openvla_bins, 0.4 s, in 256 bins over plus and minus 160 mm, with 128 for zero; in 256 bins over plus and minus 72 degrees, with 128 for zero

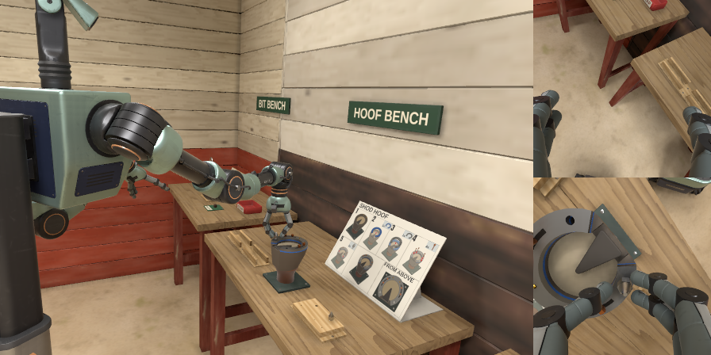R 39 208 1324, -4 97 22, -98 -9 19, 18, tips 0 -19 145, 12 17 147, -12 17 146. L -473 54 1443, 29 61 74, 96 -15 -25, 126, tips 0 75 145, 12 -74 147, -12 -74 147. Base. Camera 675, 4 -97 -22

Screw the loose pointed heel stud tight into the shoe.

128 128 129 129 97 121 37 128 128 128 128 128 128 128 128 128 128 128 128 128 128 128 255 128 128 128 128 128 128 128 128 128 128 128 128
